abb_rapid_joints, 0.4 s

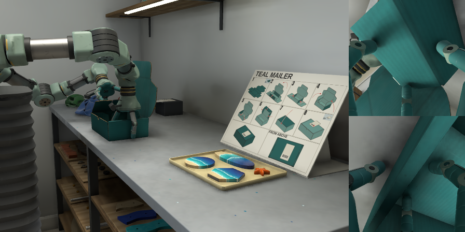R joints 96 17 -114 81 -105 83 128, 553 -85 18, 0 -2 -100, 1 100 -2, 71, tips 0 -43 146, 38 22 147, -37 22 147. L joints 49 30 -27 83 -118 108 89, 551 121 107, 0 -83 -55, 0 55 -83, 96, tips 0 55 147, 49 -27 147, -49 -28 146. Torso joints 361. Base. Camera 83 -1383 330, 45 88 -18, 89 -46 0
T_ROB_R: MoveAbsJ [96.0,16.8,-114.2,80.8,-104.6,82.7,128.2], vmax, fine, tool0;
T_ROB_R: g_MoveTo 70.7;
T_ROB_R: Set_thumb [0.0,-43.3,146.5];
T_ROB_R: Set_index [37.6,21.7,146.6];
T_ROB_R: Set_middle [-37.4,21.8,146.6];
T_ROB_L: MoveAbsJ [48.7,30.5,-26.7,83.1,-118.0,107.6,88.9], vmax, fine, tool0;
T_ROB_L: g_MoveTo 95.8;
T_ROB_L: Set_thumb [0.0,55.4,146.7];
T_ROB_L: Set_index [48.6,-27.3,146.6];
T_ROB_L: Set_middle [-49.0,-28.3,146.4];
Set_torso [361.4];
Set_base [0.0,0.0,0.0];

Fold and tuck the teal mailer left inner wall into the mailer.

T_ROB_R: MoveAbsJ [95.3,16.3,-115.0,80.6,-105.5,82.3,129.1], vmax, fine, tool0;
T_ROB_R: g_MoveTo 72.8;
T_ROB_R: Set_thumb [0.0,-43.5,146.5];
T_ROB_R: Set_index [37.7,25.6,148.6];
T_ROB_R: Set_middle [-38.2,21.7,147.3];
T_ROB_L: MoveAbsJ [57.5,29.9,-40.2,87.1,-130.4,111.7,97.4], vmax, fine, tool0;
T_ROB_L: g_MoveTo 45.5;
T_ROB_L: Set_thumb [0.0,33.8,144.5];
T_ROB_L: Set_index [24.5,-14.2,143.5];
T_ROB_L: Set_middle [-24.8,-14.2,143.4];
